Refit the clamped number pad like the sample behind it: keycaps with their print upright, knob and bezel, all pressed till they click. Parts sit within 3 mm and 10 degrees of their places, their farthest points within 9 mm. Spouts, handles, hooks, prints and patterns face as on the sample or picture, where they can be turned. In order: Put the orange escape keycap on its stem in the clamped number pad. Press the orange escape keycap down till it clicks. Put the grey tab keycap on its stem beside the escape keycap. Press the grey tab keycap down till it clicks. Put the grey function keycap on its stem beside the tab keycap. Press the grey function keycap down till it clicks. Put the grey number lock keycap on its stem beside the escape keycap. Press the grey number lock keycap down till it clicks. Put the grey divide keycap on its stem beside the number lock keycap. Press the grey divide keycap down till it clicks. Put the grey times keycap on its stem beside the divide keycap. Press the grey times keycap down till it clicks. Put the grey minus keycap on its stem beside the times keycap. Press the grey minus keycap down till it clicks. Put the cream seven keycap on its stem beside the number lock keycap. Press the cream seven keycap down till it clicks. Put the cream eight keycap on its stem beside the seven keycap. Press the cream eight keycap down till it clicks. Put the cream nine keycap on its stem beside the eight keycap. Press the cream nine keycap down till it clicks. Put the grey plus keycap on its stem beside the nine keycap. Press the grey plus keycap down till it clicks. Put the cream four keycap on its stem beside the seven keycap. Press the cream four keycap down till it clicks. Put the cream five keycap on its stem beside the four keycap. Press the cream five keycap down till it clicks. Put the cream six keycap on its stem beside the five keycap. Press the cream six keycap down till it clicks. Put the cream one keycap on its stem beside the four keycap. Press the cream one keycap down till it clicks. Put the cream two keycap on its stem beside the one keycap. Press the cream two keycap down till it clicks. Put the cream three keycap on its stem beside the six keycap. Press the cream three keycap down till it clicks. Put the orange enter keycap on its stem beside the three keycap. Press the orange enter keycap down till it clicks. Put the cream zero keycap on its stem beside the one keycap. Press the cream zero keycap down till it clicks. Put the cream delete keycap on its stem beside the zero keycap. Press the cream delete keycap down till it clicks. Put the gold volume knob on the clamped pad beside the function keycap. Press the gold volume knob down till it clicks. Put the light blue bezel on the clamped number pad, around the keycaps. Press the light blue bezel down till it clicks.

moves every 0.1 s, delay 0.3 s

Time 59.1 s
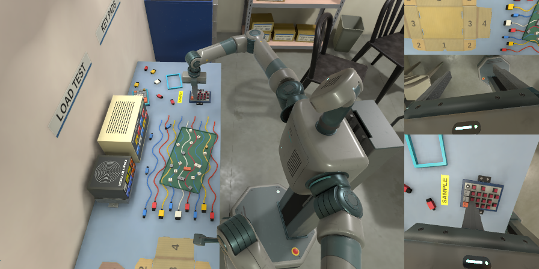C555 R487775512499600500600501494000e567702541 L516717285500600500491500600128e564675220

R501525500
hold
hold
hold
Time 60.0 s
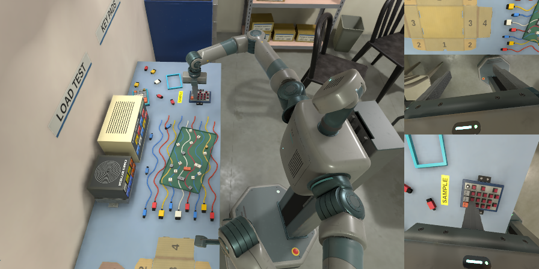C555 R487775512499600501600501494000e567702541 L517717284500600500491500600128e564675220

R495486449500512501500e473502493
R492494437500514500500e464507489
R490497434500515500500
R489499433500516500500
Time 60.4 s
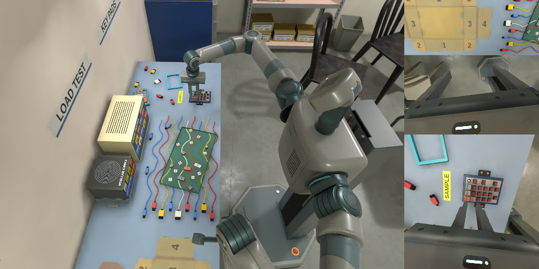C555 R485770503500600500599500486026e562703539 L516717285500600500491500600128e564675220

R490499433500516500500
R490499433499516500500
R491499433499515500500
R491499433499515500500
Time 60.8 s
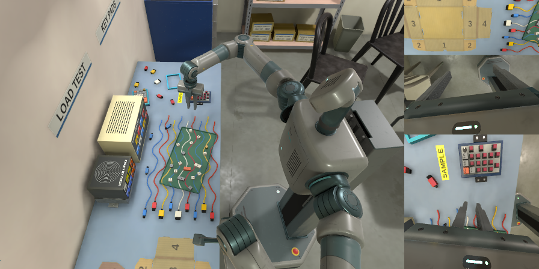C555 R482770481500600500595500469026e548706534 L516717285500600500491500600128e564675220

R490499433500516500500e449510467
R490499433500516500500
R490499433500516500500
R490499433500515500500
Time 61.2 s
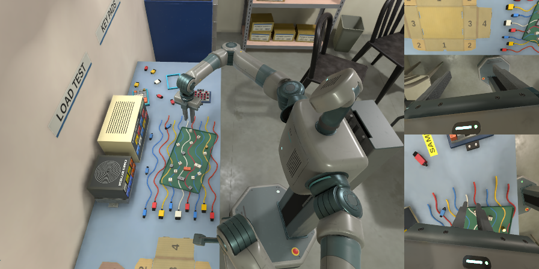C555 R479770458500600500588500452026e532711524 L516717285500600500491500600128e564675220

R490499433499515501500
R491501437499516501500
R492503442499516500500
R494509456500516500500
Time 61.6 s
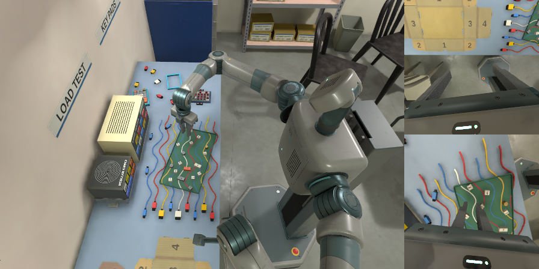C555 R476770439501600500579500439026e519713514 L516717285500600500491500600128e564675220

R496513470500514500500
R499511485500510501500
hold
hold
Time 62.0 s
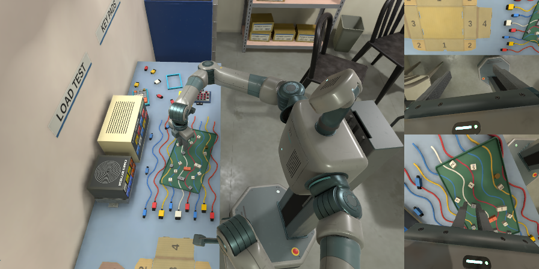C555 R473772419501600500565500424026e505718496 L516717284500600500491500600128e564675220

R501500501
hold
hold
hold
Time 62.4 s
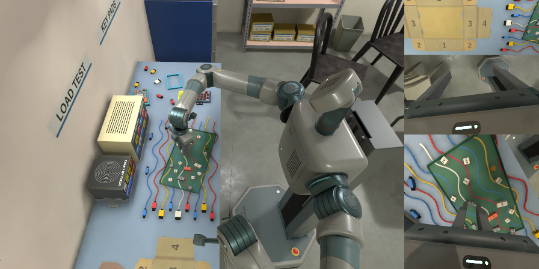C555 R473774418500600500561500421026e505719495 L516717284500600500491500600128e564675220

hold
R501500502
hold
hold
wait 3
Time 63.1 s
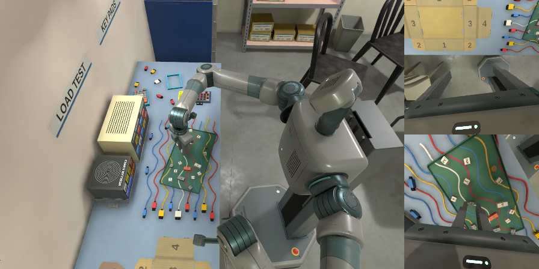C555 R473774418500600500561500421026e505719496 L516717284500600500491500600128e564675220

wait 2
R501506500500502500500
R501513500500503499500
R501517500
R501514500
R500509500
hold
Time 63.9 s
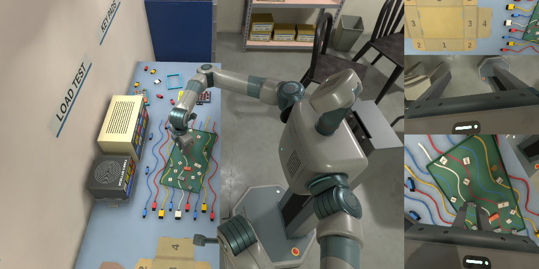C555 R473777418500600500560500420026e505721495 L516717284500600500491500600128e564675220

R501501501
R501499501500500501487
hold
hold
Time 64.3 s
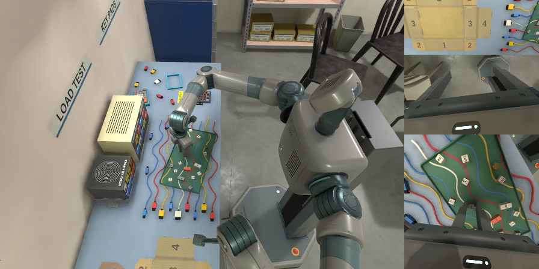C555 R472780418501600500559500420026e506722495 L516717284500600500491500600128e564675220

hold
hold
hold
R501492500500497500500
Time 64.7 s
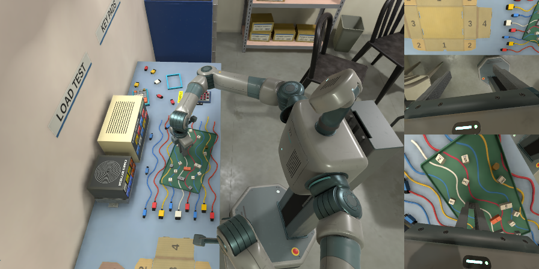C555 R472780418500600500559500420016e506722495 L516717284500600500491500600128e564675220

R502484503500493500500
R503475513499486500500
R505473527500481500500
R508478543500477500500
R510487556500476500500
R511494564500476499500
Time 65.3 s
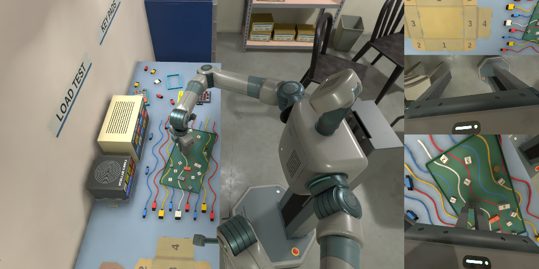C555 R473775420500600500567500426016e507718499 L516717284500600500491500600128e564675220

R512498567500475499500e543487544
R512499568500475500500
R512499567500475500500
R512499567500475500500
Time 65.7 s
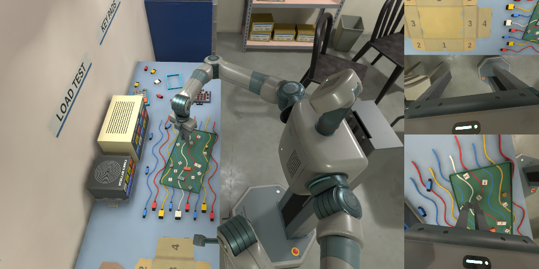C555 R475770438500600499585500447016e519714513 L516717285500600500491500600128e564675220

R512499567501475500500
R512499567501475500500
R512499567501475500500
R512499566500476500500
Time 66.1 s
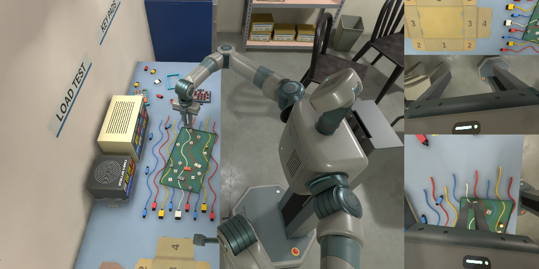C555 R479770461500600499597499474016e536710527 L516717285500600500491500600128e564675220

R512500566500475500500
R512500566500475501500
R511499566500475501500
R511499564501475501500
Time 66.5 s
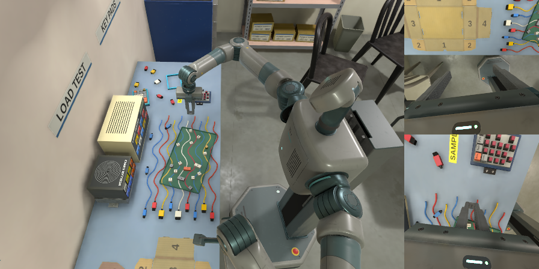C555 R482770483501600499600499502016e552706535 L516717285500600500491500600128e564675220

R510499559501475500500
R509501547501475500500
R507503535501474500500
R504502520501466500500
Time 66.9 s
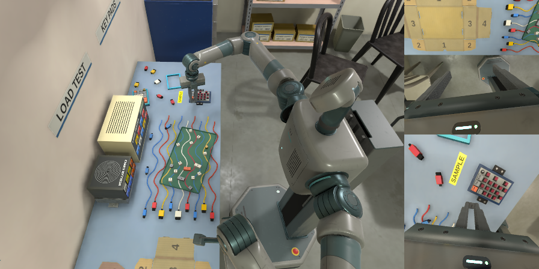C555 R485770505500600499595500531016e565702540 L516717285500600500491500600128e564675220

R502500509500457501500
R501499502500450501500
R502499500500447500500
R502499499501446500500
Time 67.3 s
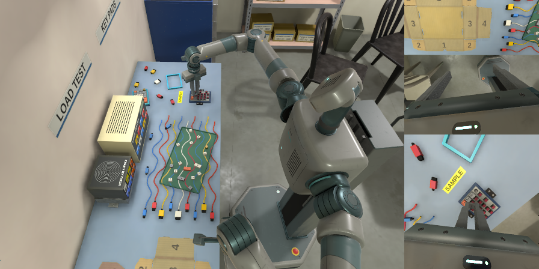C555 R487771516500600499583500556016e568701541 L516717285500600500491500600128e564675220

R501499499500449500500
R501499499500463500500
hold
hold
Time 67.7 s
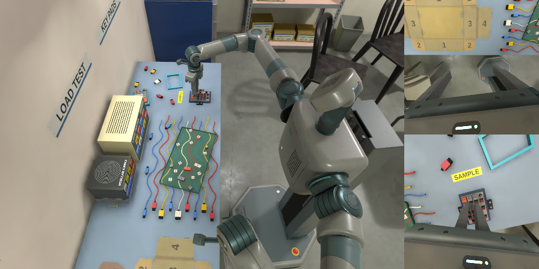C555 R487771517500600500537500593016e569701541 L516717285500600500491500600128e564675220

hold
hold
hold
hold
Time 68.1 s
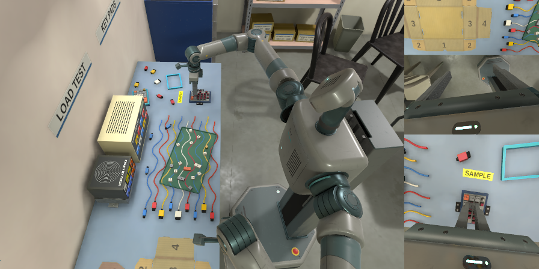C555 R487771517501600500506500600016e569701541 L516717285500600500491500600128e564675220

hold
R501498498
hold
hold
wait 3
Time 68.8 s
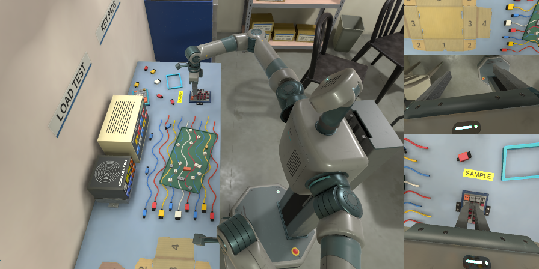C555 R487771517501600500506500600016e568701541 L516717285500600500491500600128e564675220

hold
R501504499
R501508499500499501500
R501511500
R501509500500500501510
R501506500500500500504
hold
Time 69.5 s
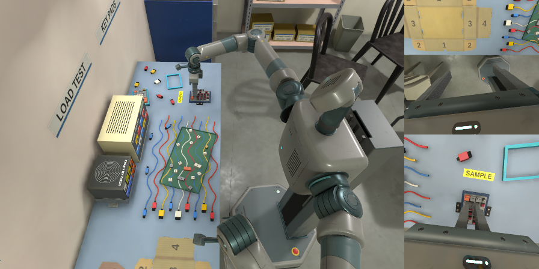C555 R487773517500600500505500600016e568701541 L516717285500600500491500600128e564675220

R501500499
hold
hold
hold
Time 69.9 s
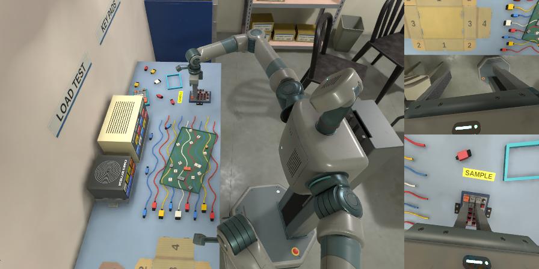C555 R487775517500600500505500600020e569701541 L516717285500600500491500600128e564675220

hold
R501498499
R500496499500500500480
R500495499
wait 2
R501500499
R501506499
R501514499
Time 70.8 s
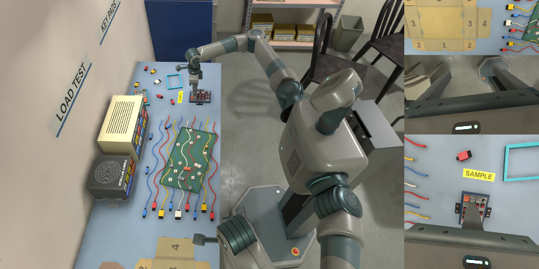C555 R487774517500600500505500600000e568701541 L516717285500600500491500600128e564675220

R501520500
R501525499
R501527500
hold
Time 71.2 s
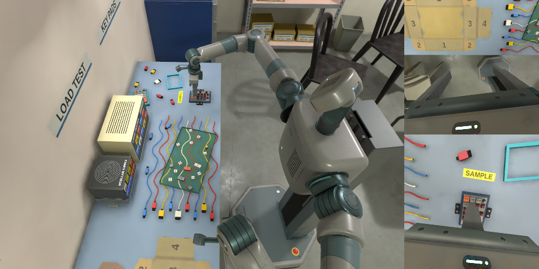C555 R487775517500600500505500600000e568701541 L516717285500600500491500600128e564675220

hold
hold
hold
hold
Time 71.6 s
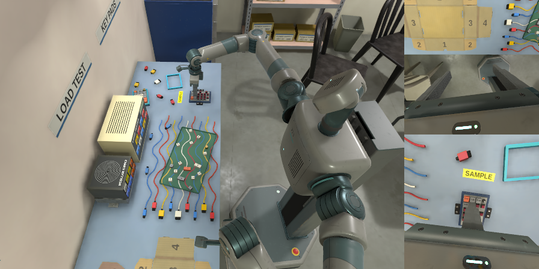C555 R487775517498600501506499600000e568701541 L517717284500600500491500600128e564675220

R501512500
R501499498
R501489493499503498500
R500481483499507500522
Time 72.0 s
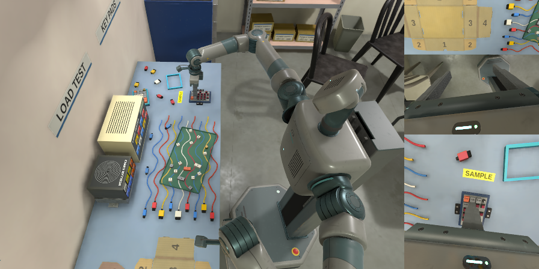C555 R487775517498600501506500600000e568702541 L517717284500600500491500600128e564675220

R500481464500514501500e488498498
R501486446500519500500e480501496
R500494434500523500500
R498498431500524500500
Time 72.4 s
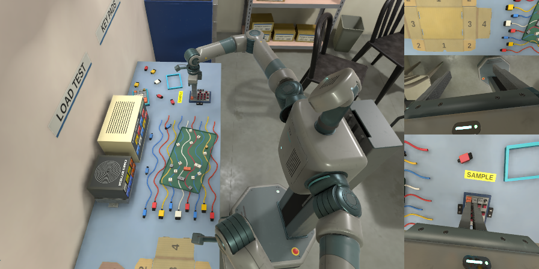C555 R486771512500600500512500599022e567702541 L516717285500600499491501600128e564675220

R498499430500525500500
R498499430499525500500
R499499430499525500500
R499499430499525500500
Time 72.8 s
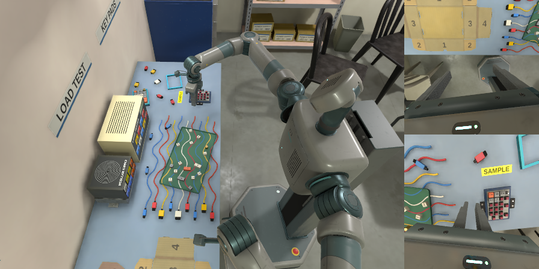C555 R486770490500600501539500592022e556704537 L516717285500600500491500600128e564675220

R499499430499525500500
R498499429499525500500e447511469
R498499430500525500500
R498499430500525500500
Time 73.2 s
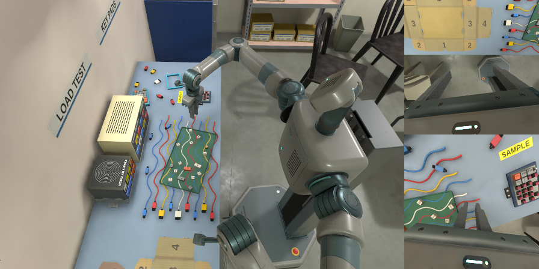C555 R486770469500600500561500580022e545708533 L516717285500600500491500600128e564675220

R498499430499525500500
R499500430499525500500
R499500430499525500500
R499499430499525500500
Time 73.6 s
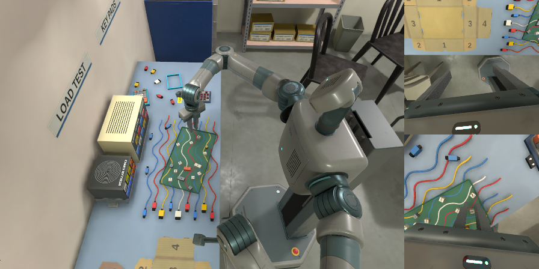C555 R485770446500600501581500559022e528711521 L516717285500600500491500600128e564675220

R498499430499525500500
R498499430499525500500e458504440
R498499430500525500500e460493439
R498499431500525500500e464491439
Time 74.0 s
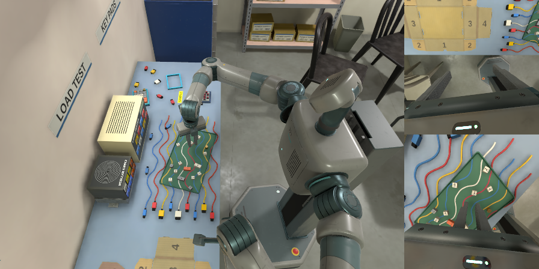C555 R484770422500600500594500533022e511716504 L516717284500600500491500600128e564675220

R499499431500525500500e468494436
R499500431499525500500
R499501434499525501500
R499503440499525501500
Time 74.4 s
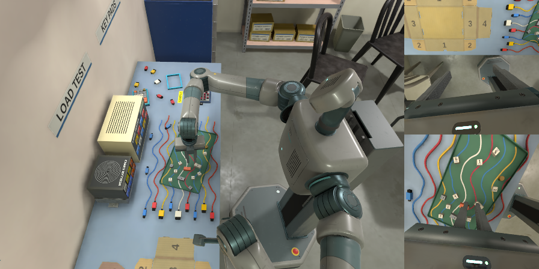C555 R484770395501600501600499501022e495715478 L516717284500600500491500600128e564675220

R499508454499525501500
R500513470499526501500
R500511485499533500500
R500506495499539500500e499502493
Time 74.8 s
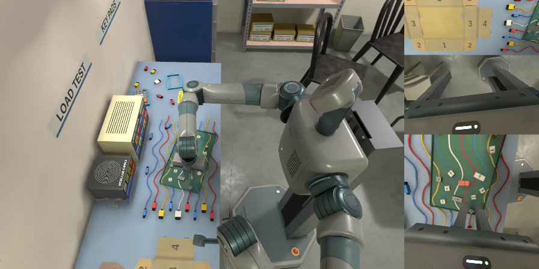C555 R483771376500600501597500476022e489715462 L516717284500600500491500600128e564675220

R501501499500531500500e499497499
R501500501500518501500
hold
hold
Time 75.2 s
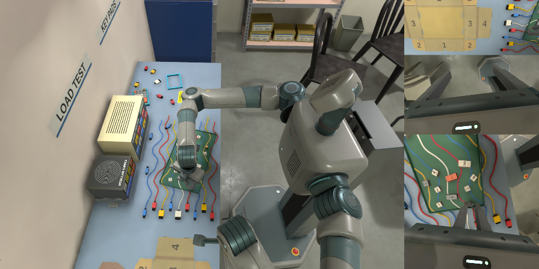C555 R483774370500600500581500441022e488719454 L516717284500600500491500600128e564675220

hold
hold
hold
hold
R501499502
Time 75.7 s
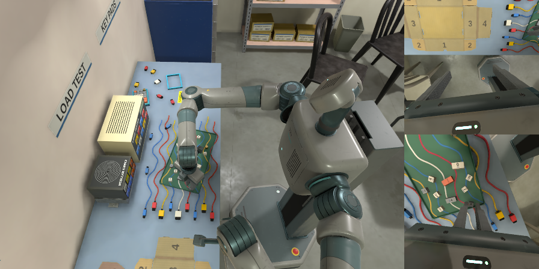C555 R483774370500600500574500433022e488717454 L516717284500600500491500600128e564675220

hold
hold
R501499502
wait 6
R501506501
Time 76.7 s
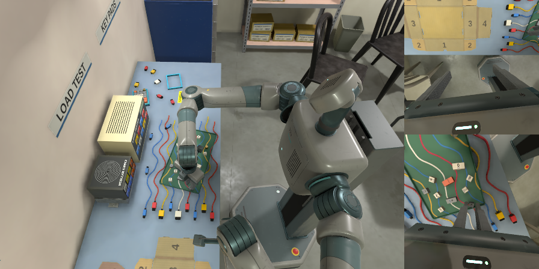C555 R483774371500600500574500433022e488717455 L516717284500600500491500600128e564675220

R501513501500499500500
R501515501
R500513501
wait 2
R498500504
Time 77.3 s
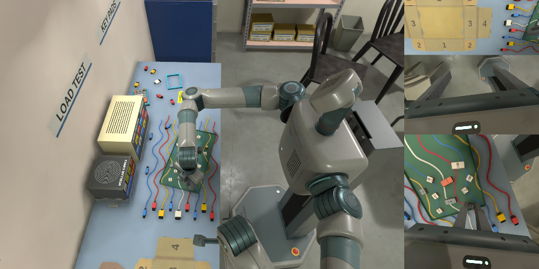C555 R483777371500600500575500434022e489719455 L516717284500600500491500600128e564675220

R494501507
R490501511
R489500512
hold
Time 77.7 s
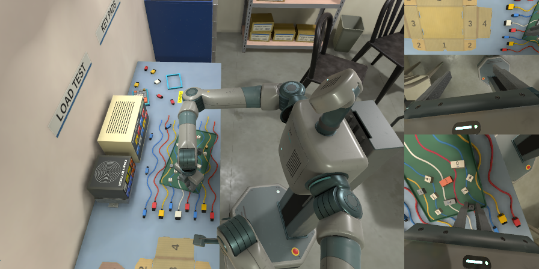C555 R483779371500600500575500434022e489720455 L516717284500600500491500600128e564675220

R498500504500500500500
R501500500
R502501500
hold
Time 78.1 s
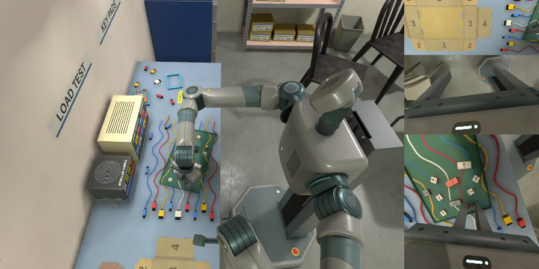C555 R479780374500600500575500434022e489720458 L516717284500600500491500600128e564675220

hold
R501499501500500500491
hold
hold
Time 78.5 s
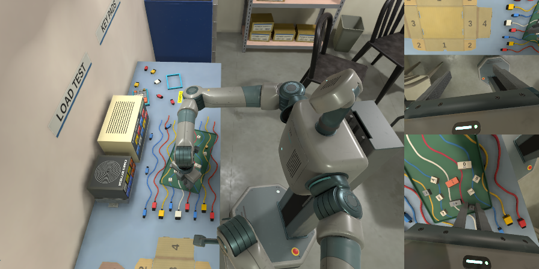C555 R479780374500600500575500434022e489720458 L516717284500600500491500600128e564675220

hold
hold
hold
hold
hold
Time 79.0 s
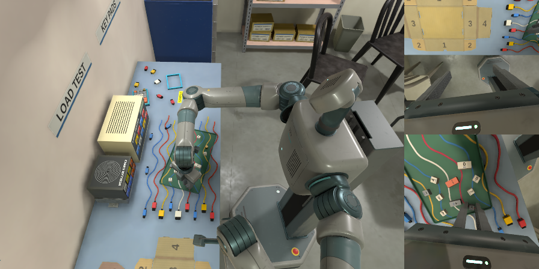C555 R480780374500600500575500434016e489720458 L516717284500600500491500600128e564675220

R501493501500497500500
R501485503500493500500
R501476510500487500500
R502473521500482500500
R503477536499479500500
R504485549499477500500
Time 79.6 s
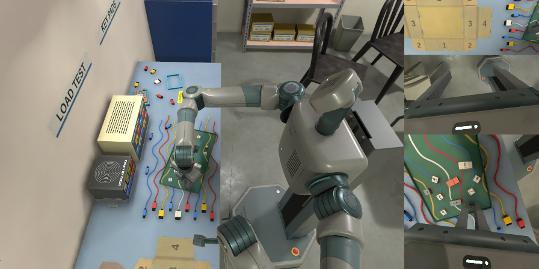C555 R479778374500600500577500436016e489719458 L516717284500600500491500600128e564675220

R505492557500477500500
R505497560500477499500
R505499560501477499500
R505500560501477500500
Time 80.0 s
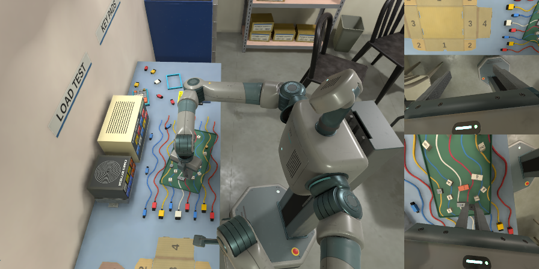C555 R480770386500600499591500458016e492714472 L516717284500600500491500600128e564675220

R505499560501477500500
R505499561500477500500
R505499561500477500500
R505500561500476500500
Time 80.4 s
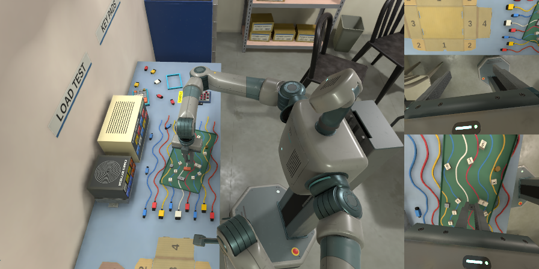C555 R481770406500600500599500484016e501713491 L516717284500600500491500600128e564675220

R504500560501476500500
R504499560501477500500e539491542
R504499560501477500500e540491539
R505499560500477500500e542489537
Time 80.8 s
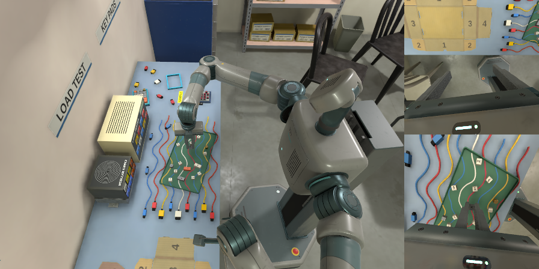C555 R482770424500600499600500508016e510712504 L516717284500600500491500600128e564675220

R505499560500477500500
R505499560500477500500
R505499559500476500500
R505499559501476500500
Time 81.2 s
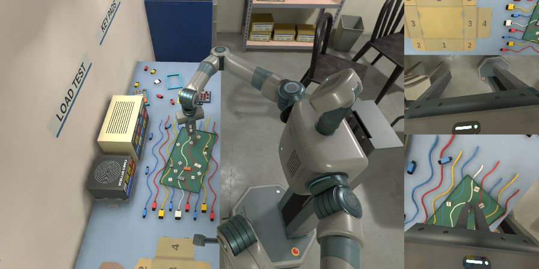C555 R483770446500600500593500538016e528708521 L516717285500600500491500600128e564675220

R504499559501476500500
R504500560501477500500
R505500560500477500500
R505499560500477501500
